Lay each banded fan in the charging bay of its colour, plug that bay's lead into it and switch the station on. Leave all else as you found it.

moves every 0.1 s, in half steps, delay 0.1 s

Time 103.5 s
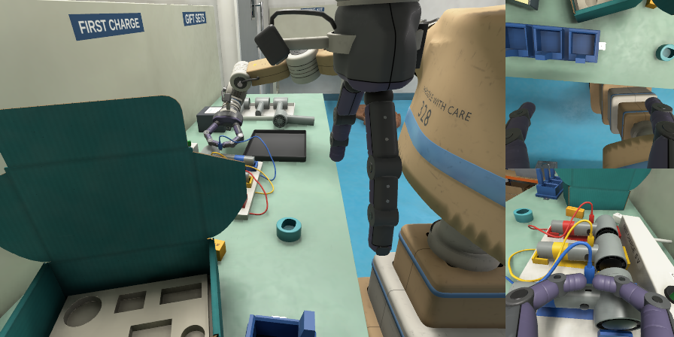C528 R471584444482542411402490515006t500488631i500510631e535534471 L520537309500600500505500600126t500575646i500426647e557465267

hold
hold
R506492497505496503500
R506488497509492507500
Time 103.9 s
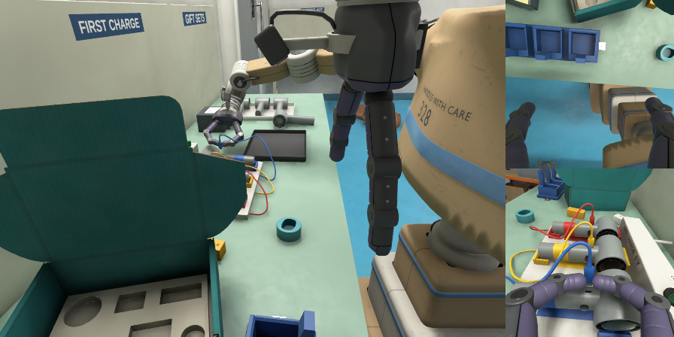C528 R471583444483542411401490513006t500488632i500510631e535533471 L520537309500600500505500600126t500575646i500426647e557465267

R508482497518484510500
R513478494522476515500
R523476493529470518500
R531476494533466522500
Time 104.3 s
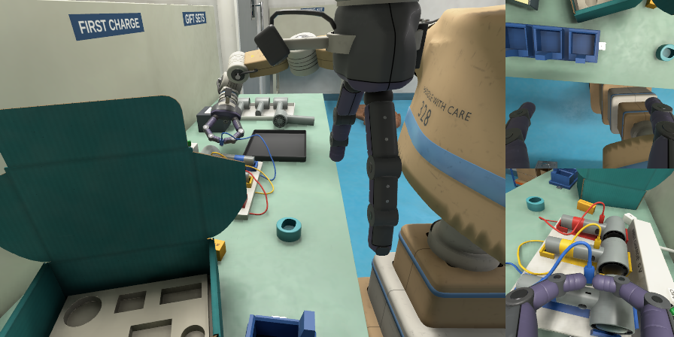C528 R474580444492555417402479495006t500488632i500510631e535525472 L520537309500600500505500600126t500575646i500426647e557465267

R539480492533466522500t500513491i500482488
R547484491536464523500t500515489i500479485
R555490492536462523500t500517488i500476483
R561494491536462523500t500519486i500474480
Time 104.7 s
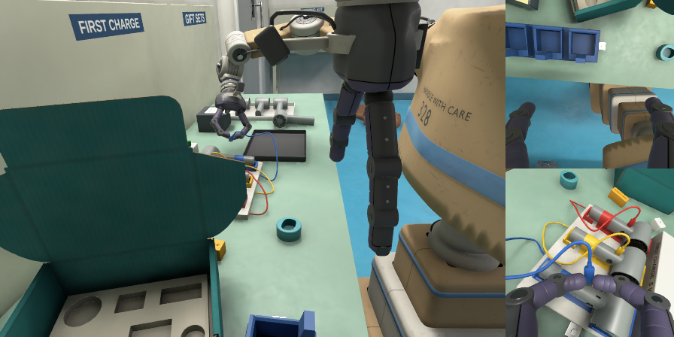C528 R482578443501573432412468465006t500488632i500510631e540512478 L520537309500600500505500600126t500575646i500426647e557465267

R563502489535462521500t500520484i500472477
R563506489537464521500t500522482i500470475
R563512489537462521500t500523481
R563518489535464521500t500522481i500480489
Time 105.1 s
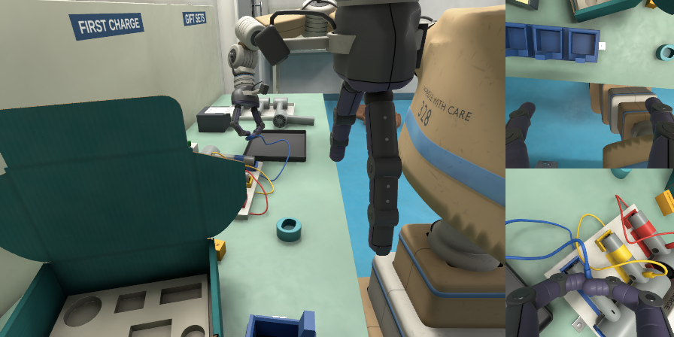C528 R495580442502589454431468435000t500496629i500490612e548505485 L520537309500600500505500600126t500575646i500426647e557465267

R561526489535464521500t500516487i500495507
R559530490535462521500t500514489i500501513
R553538490535462521500t500511492i500505515
R547544491535464521500t500510492i500506514
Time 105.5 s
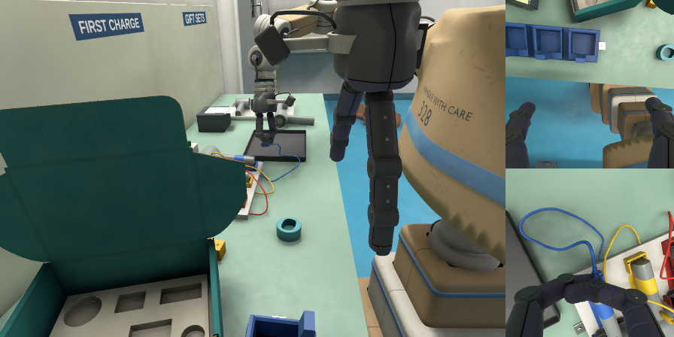C528 R506587441496597478456479413000t500497631i500485612e551503488 L520537309500600500505500600126t500575646i500426647e557465267

R540550494533464522500t500510492i500505513
R534552495533466520500
R524548497529472518500e465506467
R514542496522476515500e467508466
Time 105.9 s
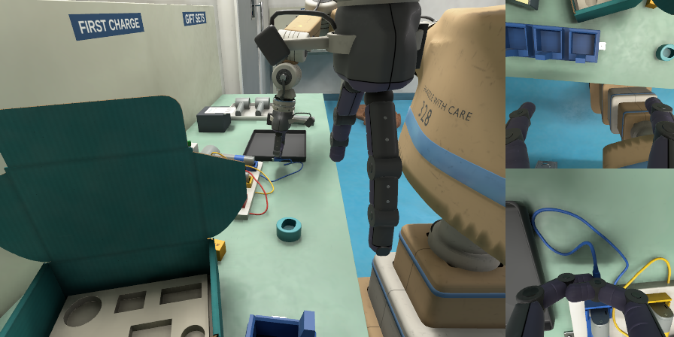C528 R512597440486599497478494403000t500497631i500486613e548504485 L520537309500600500505500600126t500575646i500426647e557465267

R508530497516482512500
R504520499511488507500
R502512500t500498499i500518518
R502508500502498502500t500498499
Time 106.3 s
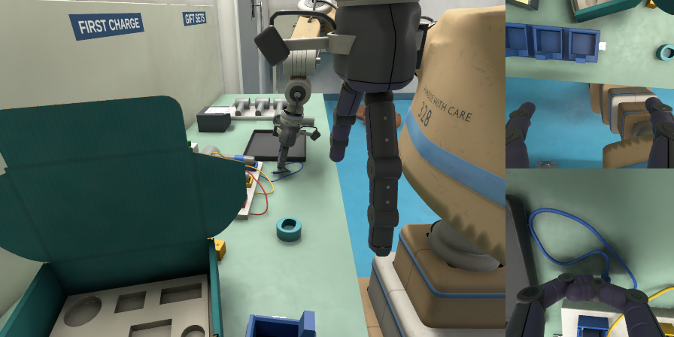C528 R513604440479598505490503401000t500497631i500487614e542506479 L520537309500600500505500600126t500575646i500426647e557465267

Ri500517517
hold
hold
R502498500
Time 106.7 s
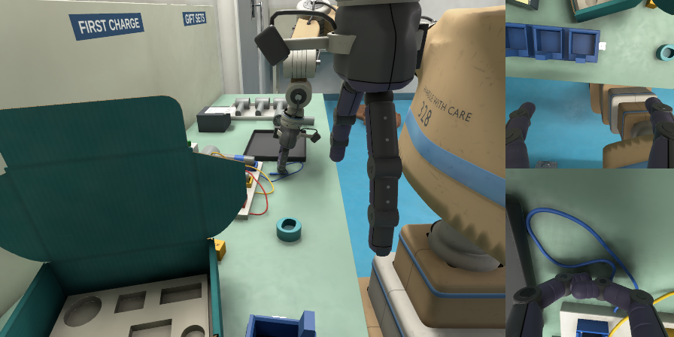C528 R513604440479598506490504401000t500494633i500491617e542507479 L520537309500600500505500600126t500575646i500426647e557465267

hold
hold
hold
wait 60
R502488500i500511510
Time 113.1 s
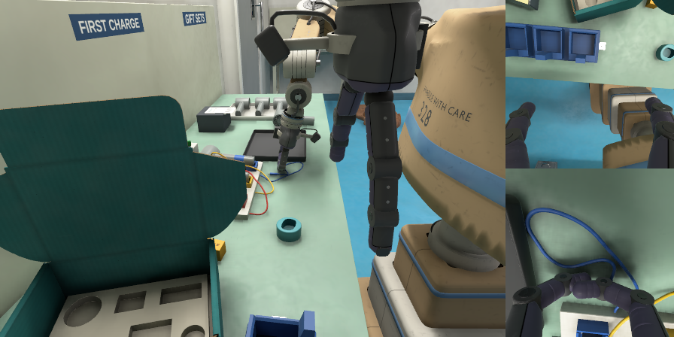C528 R513604440479598506490503401000t500494633i500491618e542507479 L520537309500600500505500600126t500575646i500426647e557465267

R502480500t500497497i500516512
R502476500t500491497i500524513
R502476498t500488498i500526512
R499476494501500506500t500492497
